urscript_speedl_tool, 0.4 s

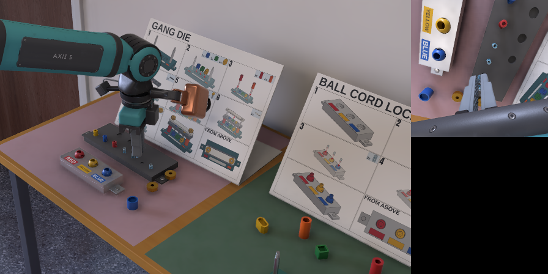R -125 780 1152, 0 100 0, 21 0 98, 6. Camera 837, 2 54 84, 100 -3 0

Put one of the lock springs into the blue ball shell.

speedl(in_tool([0.105, -0.114, -0.009, 0.00, 0.00, -0.60]), a=5)
rq_move(240)
